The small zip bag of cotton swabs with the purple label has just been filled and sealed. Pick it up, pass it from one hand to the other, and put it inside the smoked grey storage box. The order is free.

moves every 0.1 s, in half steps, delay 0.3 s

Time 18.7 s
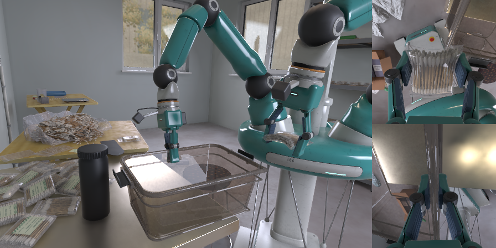C514 R494563407513596476457527586008e517454460 L552538367490599512435484574057e620457388

R590474462503484503500
R596476458505484504500
R596476458506482502500
R591478460506484502500
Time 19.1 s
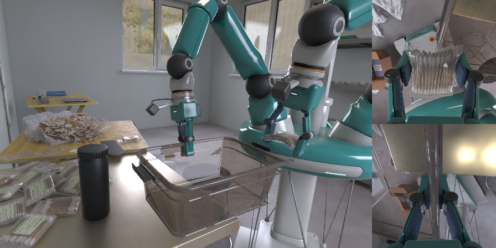C514 R505556402512597479450524583008e523448459 L552538367490599512435484574057e620457388

R583480463506486502500
R567482470504488501500
R547486478500490500500
R525490490
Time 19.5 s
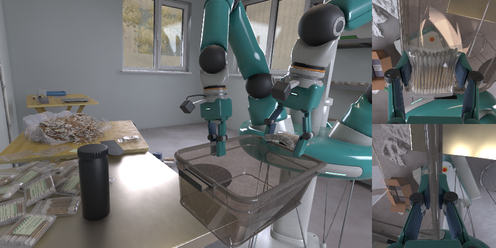C514 R525552393510599486440517578008e530445452 L552538367490599512435484574057e620457388

hold
hold
hold
R500496500 L499508502
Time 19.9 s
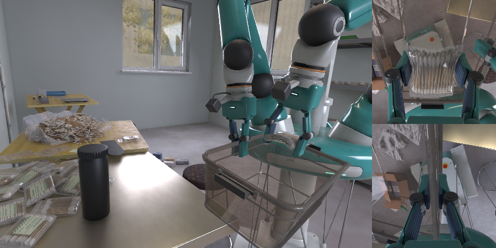C514 R536550388509599490434514574008e535444448 L552538367490599512435484574057e620457388

L498522506498500499500
L497544507
L495562509
L492576510
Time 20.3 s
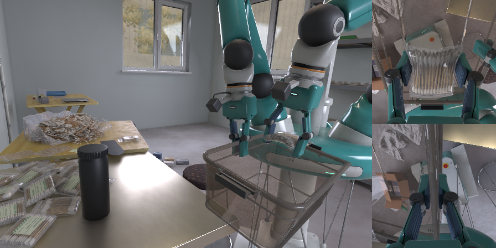C514 R536550388509599489434514574008e535444448 L552539367490599512435484574057e620457388

L491582512
L491584512
L492580510
L495570509
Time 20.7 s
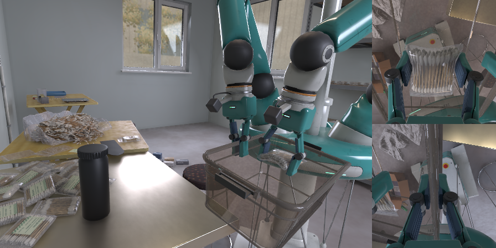C514 R536550388509599489434514574008e535444448 L551549368490599511435485574057e616462386

L495556509
L497536507
L499520504499498502524
hold
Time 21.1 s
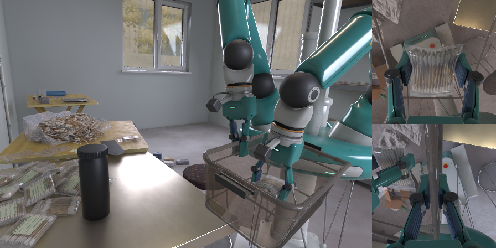C514 R536550388509599489434514574008e535444448 L549567370490599512435485574057e610470384

L502500501500500500500
hold
hold
hold
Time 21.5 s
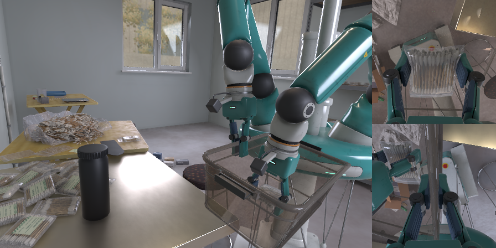C514 R536550388509599490434514574008e535444448 L548575371490599511434485574064e608474383

hold
hold
L502486501
L503472499
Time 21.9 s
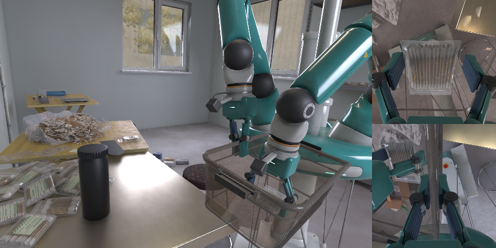C514 R536550388509599489434514574008e535444448 L548575371490599511434485574081e608474383

L504450495
L507434494
L509418493
R499494502 L510412491
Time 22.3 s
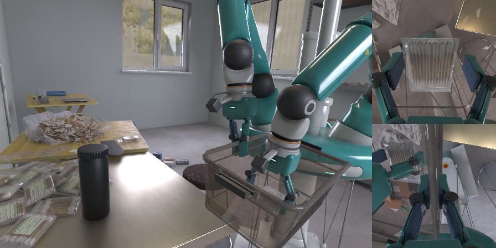C514 R536550388509599489434514574008e535444448 L548573371490599511434485574081e609472384

R489496506499502497500 L510408491
R476500512497506497500 L510408491
R455506523493510495500 L509412493
R438510532493512495500 L507420492
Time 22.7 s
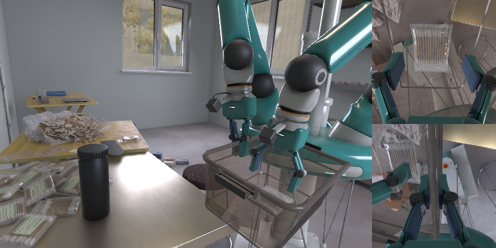C514 R535550388509599489434514574008e535444448 L550557369490599511434485574081e615464386

R421512538491514495500 L507438494
R413512541491516495500 L504454495
R410512544491518495500 L503474499
R412514543491516495500
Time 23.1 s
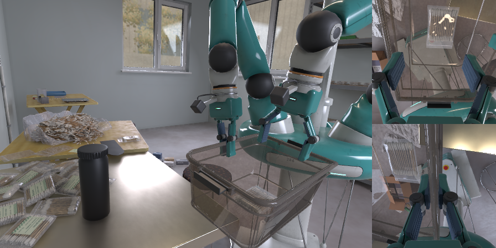C514 R528552391511599487438517577008e531445452 L552541367489599511434485574081e620457388

R418516539491514495500
R426518536493514495500
R444518528494510498500
R460520521496506499500
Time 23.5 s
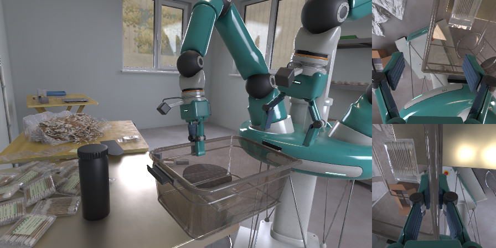C514 R510555400513597480449523582008e524448458 L553533366490599511434485574081e621455389

R476522512
R486520508
R493516506
R494512504499500502540
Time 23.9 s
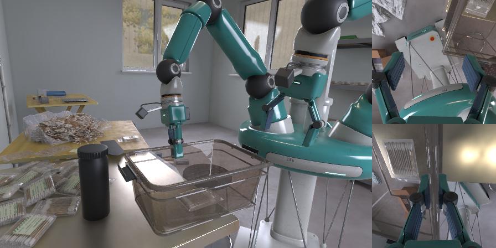C514 R495561407513596475456528586008e518452461 L552533366490599511434485574081e621455389

R497504501497500501540
R500498500498500499540
R502496501501502498536
R502498501500500500500
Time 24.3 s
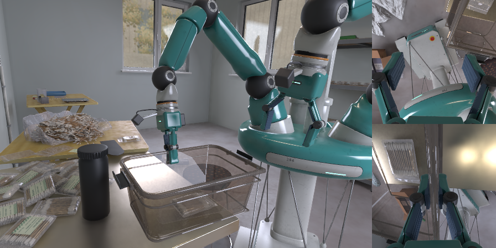C514 R492565409512596476456527586008e515455460 L553533366490599511434485574081e621455389

hold
hold
hold
R499484504
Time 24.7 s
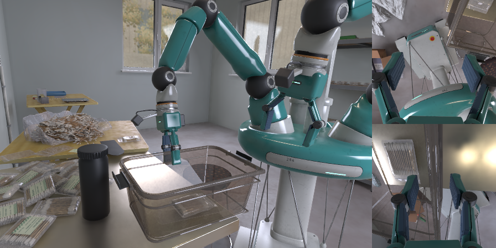C514 R492566408513596475457528586050e515455460 L553533366490599511434485574081e621455389

R496466509
R492442516
R489422522499502497540
R489410524499502497540
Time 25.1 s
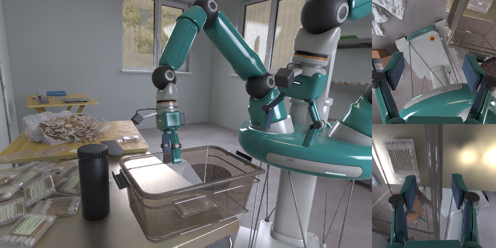C514 R492564409513596475457528586050e515455460 L552533366490599511434485574081e621455389

R489410524500500500540
R490424520500500500538
R492444514
R496470509
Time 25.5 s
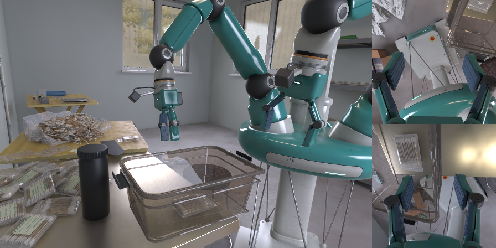C514 R490548413513596474458529586064e522448467 L553533366490599511434485574081e621455389

hold
hold
hold
hold
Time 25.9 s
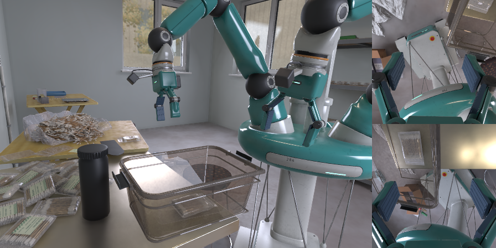C514 R489538416513596474458529586096e527444471 L553533366490599511434485574081e621455389

hold
hold
hold
hold
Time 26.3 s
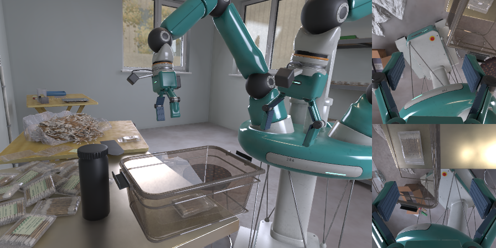C514 R489538416513596474458529586096e527444471 L553533366490599511434485574081e621455389

hold
hold
hold
hold
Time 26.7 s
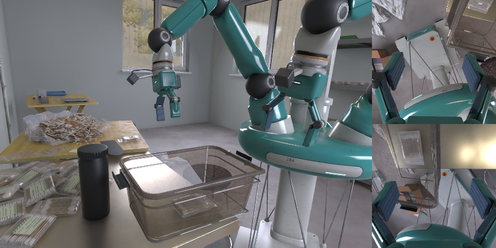C514 R489538416513596474458529586096e527444471 L553533366490599511434485574081e621455389

done
